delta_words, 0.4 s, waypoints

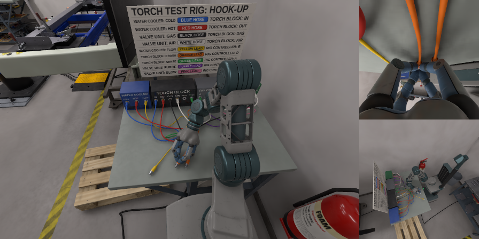R 0 658 327, -37 70 -62, 36 -51 -78, 5, tips 0 -16 157, 14 0 156, 0 8 153, -9 0 153. Base. Head -6 49. Camera 687, 0 75 66, 100 0 0

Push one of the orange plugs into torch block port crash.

R up 16 near 1 tipaway 0 open 30t500488501i514500501m500518504r483500504 E500500
